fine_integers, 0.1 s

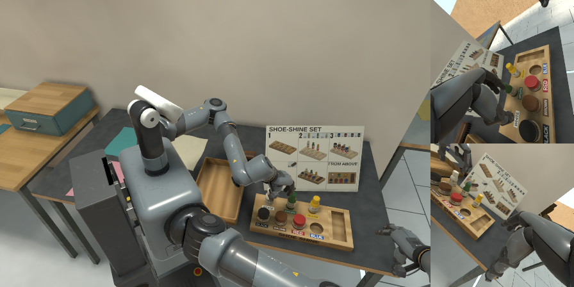R 614 -415 175, 9 15 -98, 51 84 17, 96, tips 17 -13 122, 29 106 123, 6 107 125, -18 107 121. L 460 -74 166, 0 6 -100, -100 3 0, 56, tips 17 -11 124, 27 -83 125, 6 -83 124, -13 -40 67. Base. Camera -29 -545 994, 33 68 -66, 89 -46 -3
61419,-41524,17509,8367,29665,2604,9600,1688,-1271,12193,2906,10596,12349,560,10701,12461,-1797,10681,12107,46037,-7402,16571,-21636,22190,693,5559,1684,-1081,12378,2682,-8285,12507,560,-8295,12449,-1309,-4011,6669,0,0,0

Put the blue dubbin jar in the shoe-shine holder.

61403,-41483,17537,8366,29659,2582,9600,1682,-1266,12195,2905,10593,12350,560,10697,12462,-1797,10676,12109,44507,-2223,16785,-21673,22414,526,5804,1689,-923,12378,2677,-8375,12506,560,-8446,12449,-1311,-4010,6680,15,0,3
